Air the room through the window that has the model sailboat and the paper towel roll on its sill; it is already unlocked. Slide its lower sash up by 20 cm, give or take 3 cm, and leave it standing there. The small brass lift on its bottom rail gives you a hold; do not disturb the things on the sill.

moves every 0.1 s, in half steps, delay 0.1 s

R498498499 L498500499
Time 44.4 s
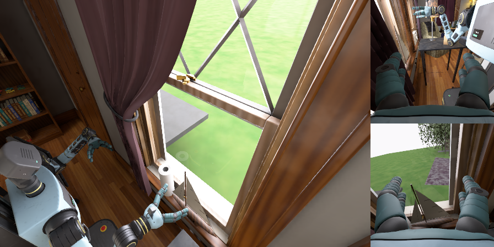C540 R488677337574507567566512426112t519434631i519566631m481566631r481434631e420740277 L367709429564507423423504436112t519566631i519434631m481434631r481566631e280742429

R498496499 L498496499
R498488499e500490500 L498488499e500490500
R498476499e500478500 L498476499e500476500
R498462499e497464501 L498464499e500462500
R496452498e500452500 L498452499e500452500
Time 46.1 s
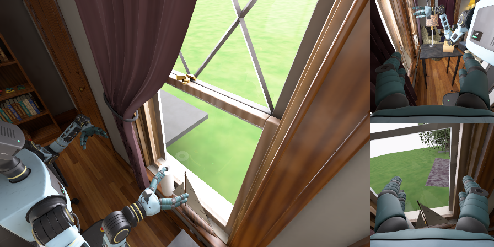C540 R488646337574507567566512426112t519434631i519566631m481566631r481434631e421708276 L367678429564507423423504436112t519566631i519434631m481434631r481566631e280711429

R498448499e500448500 L496448498e500448500
R498448499e497450501 L496450498e500450500
R498448499e497450501 L498450499e501448498
R499448497e497448501 L498448499e501446498
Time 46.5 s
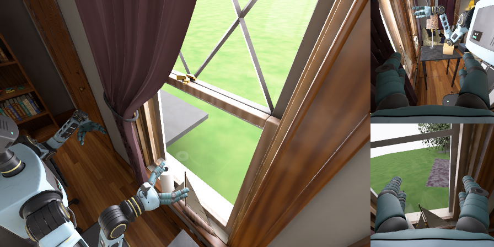C540 R488637337574507567566512426112t519434631i519566631m481566631r481434631e421699276 L367669429564507423423504436112t519566631i519434631m481434631r481566631e280702429

R499444497e500446500 L498444499e500446500
R496446498e498448499 L499446497e500446500
R496452498e493452501 L499454497e499448497
R496466498e488464501 L498466499e498456495
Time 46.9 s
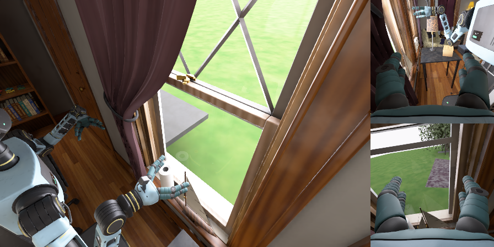C540 R488628337574507567566512426112t519434631i519566631m481566631r481434631e421690276 L367660429564507423423504436112t519566631i519434631m481434631r481566631e280693429

R498480499e490478502 L496480498e498472495
hold
R498496499 L498496499
hold
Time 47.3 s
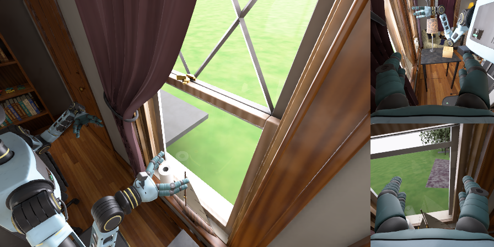C540 R488625337574507567566512426112t519434631i519566631m481566631r481434631e419688277 L366656429564507423423504436112t519566631i519434631m481434631r481566631e280689428

hold
hold
R498496499501500498500
R505492509505500494500
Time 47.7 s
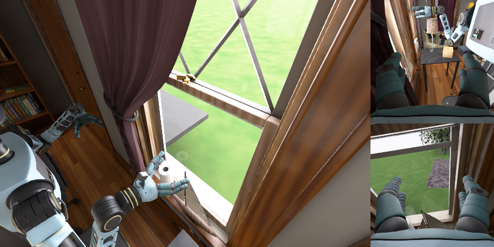C540 R488624337574507567566512426112t519434631i519566631m481566631r481434631e420688277 L367656429564507423423504436112t519566631i519434631m481434631r481566631e280689428

R512486521511500485500
R523482537517500477500
R530478549523500469500
R535474558527500466500
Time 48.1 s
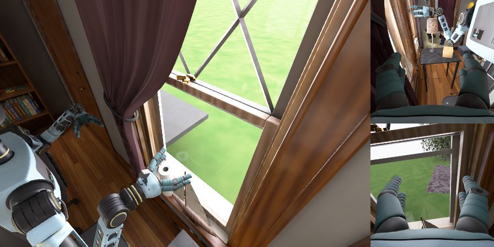C540 R492621343574493567567511427112t519434631i519566631m481566631r481434631e419690280 L367656429564507423423504436112t519566631i519434631m481434631r481566631e280689429

R538472561528500462500
R539472564528500462500
R539474564528500462500
R539474564530500463500
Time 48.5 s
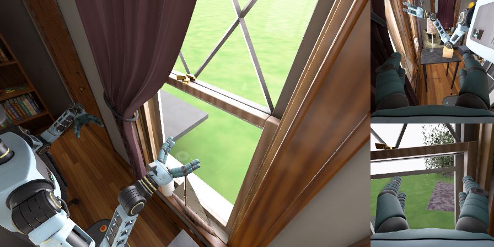C540 R499616354570467563569508428112t519434631i519566631m481566631r481434631e421693290 L367656429564507423423504436112t519566631i519434631m481434631r481566631e280689428

R540474562530500463500
R542472563530500463500
R542472563528500462500
R541472560528500462500
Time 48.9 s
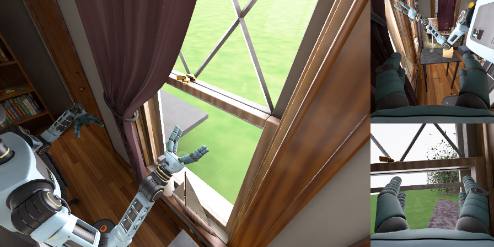C540 R506611365560443556571505429112t519434631i519566631m481566631r481434631e426691298 L367656430564507423423504436112t519566631i519434631m481434631r481566631e280689428

R540474558527500464500
R536476552526500468500
R529478546522500471500
R521482536517500477500
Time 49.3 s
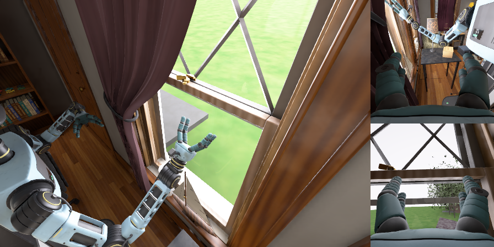C540 R513607374546424545571502430112t519434631i519566631m481566631r481434631e437683303 L367656429564507423423504436112t519566631i519434631m481434631r481566631e280689428

R513486526512500483500
R505490513507500490500
hold
hold
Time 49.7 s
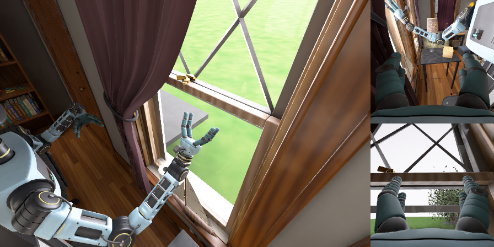C540 R515605378540418541571500430112t519434631i519566631m481566631r481434631e440679307 L367656430564507423423504436112t519566631i519434631m481434631r481566631e280689428

R499498497
hold
hold
R506490507
R513482515500498500500
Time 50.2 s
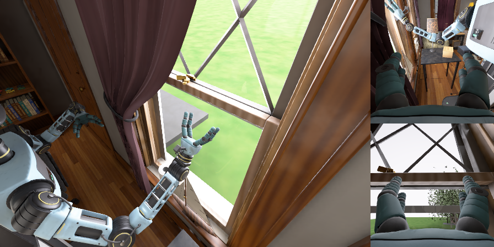C540 R515605378540418541571500430112t519434631i519566631m481566631r481434631e441678307 L367656429564507423423504436112t519566631i519434631m481434631r481566631e280689428

R522474523
R527470528e529458524
R528466530e530452525
R529464529e527452528
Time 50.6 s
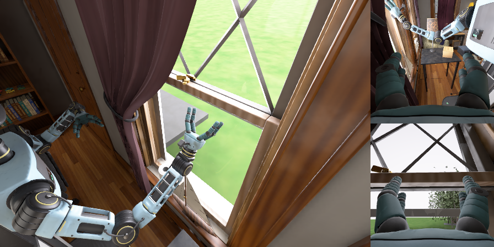C540 R520600383539418541572500431112t519434631i519566631m481566631r481434631e445672311 L367656430564507423423504436112t519566631i519434631m481434631r481566631e280689428

R522466523e521458527
R517470516499500502500
R508472510
R505472504
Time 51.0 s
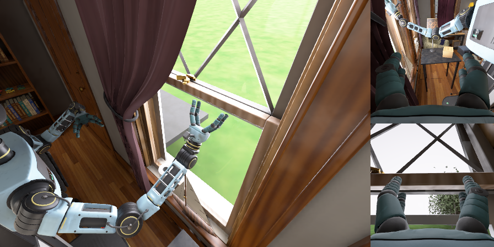C540 R523595387540418541572500431112t519434631i519566631m481566631r481434631e448666315 L367656430564507423423504436112t519566631i519434631m481434631r481566631e280689428

R500470500
R498470499
R498462499
R498450499
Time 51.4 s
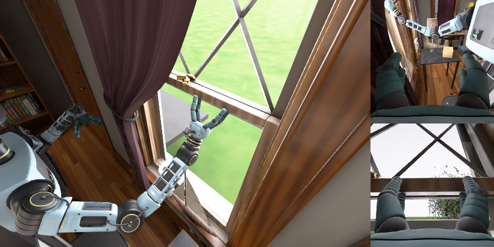C540 R524591387541419542572500430112t519434631i519566631m481567631r481433631e449664316 L367656429564507423423504436112t519566631i519434631m481434631r481566631e280689428

R496422498
R496400498r500502501
R496384500
R496370500r500503501
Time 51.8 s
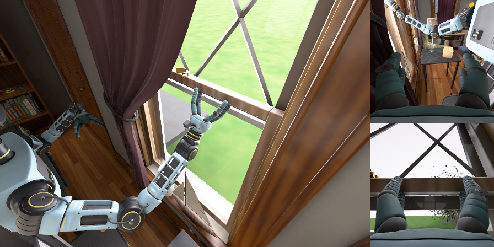C540 R524579387541419542571500430112t519434631i519566631m481566631r481432630e450659318 L367656429564507423423504436112t519566631i519434631m481434631r481566631e280689429

R496362500
R496358500r500504502
R496364498
R496376498m500499501r500505502
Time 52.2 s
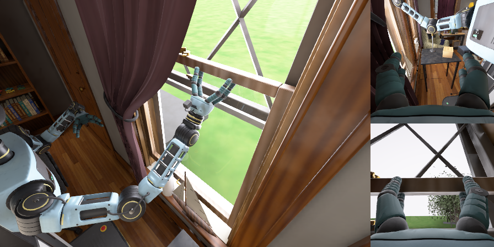C540 R524558387541419542571500430112t519434631i519566631m481567631r481432630e453645322 L367656429564507423423504436112t519566631i519434631m481434631r481566631e280689429

R496394498r500505502
R496412498
R496434498r500505502
R496454498m500498501r500506502
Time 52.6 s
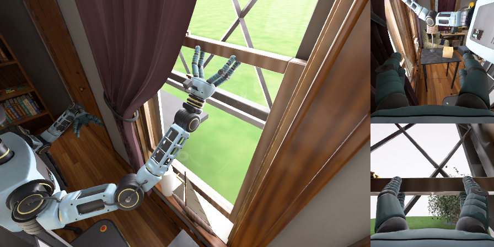C540 R524544387541419542571500430112t519434631i519566631m481567631r481432630e453633325 L367656429564507423423504436112t519566631i519434631m481434631r481566631e280689428

R496470498
Rr500506503
Rm500497501r500507503
hold
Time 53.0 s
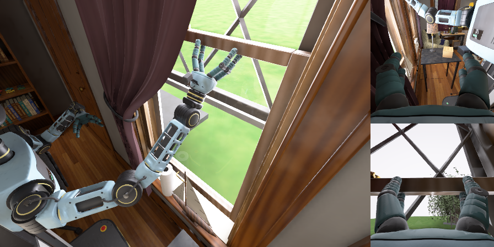C540 R524541387541419542572500430112t519434631i519566631m481567631r481432631e453631325 L367656429564507423423504436112t519566631i519434631m481434631r481566631e280689428

hold
R493502497r500508503
R487512490
R476532480r500508503
R467552467r500503501
R456572456m500501500r500497499
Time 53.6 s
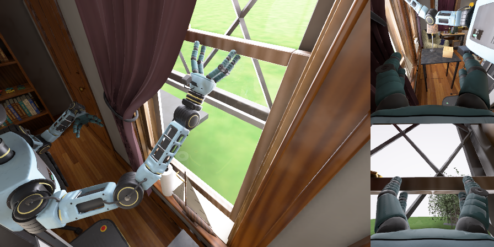C540 R522544385540419542572500431112t519434631i519566631m481565632r481439633e454638323 L367656430564507423423504436112t519566631i519434631m481434631r481566631e280689428

R448584445r500495498
R445590442
R446586445
R455570455
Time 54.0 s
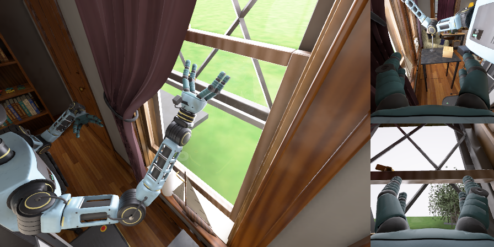C540 R514559377541419542572500431112t519434631i519566631m481566631r481435632e450660317 L367656429564507423423504436112t519566631i519434631m481434631r481566631e280689428

R465550466
R481528480
R489512491
hold
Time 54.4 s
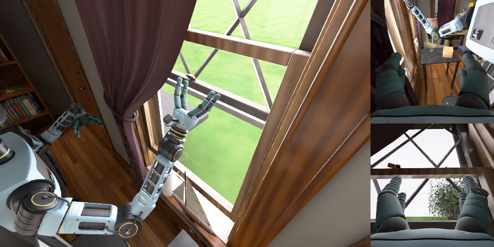C540 R509567372540418542572500431112t519434631i519566631m481566631r481435631e447667313 L367656429564507423423504436112t519566631i519434631m481434631r481566631e280689428

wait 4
R496498498
hold
R495498498
hold
hold
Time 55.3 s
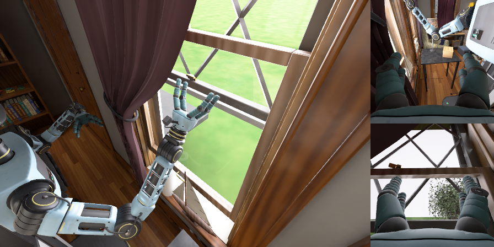C540 R509567371540418541572500431112t519434631i519566631m481566631r481434631e447668313 L367656430564507423423504436112t519566631i519434631m481434631r481566631e280689428

hold
hold
hold
hold
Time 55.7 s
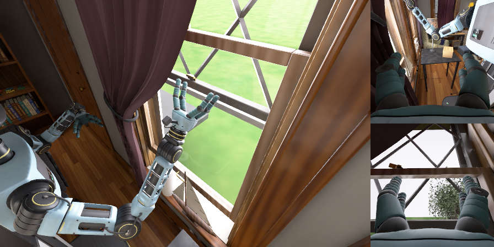C540 R508567371540418541572500431112t519434631i519566631m481566631r481435631e447668313 L367656429564507423423504436112t519566631i519434631m481434631r481566631e280689428

hold
hold
hold
hold
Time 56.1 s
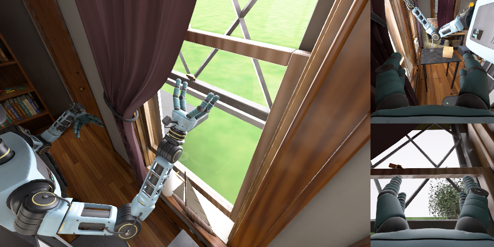C540 R508567371540418541572500431112t519434631i519566631m481566631r481434631e447668313 L367656429564507423423504436112t519566631i519434631m481434631r481566631e280689428

done
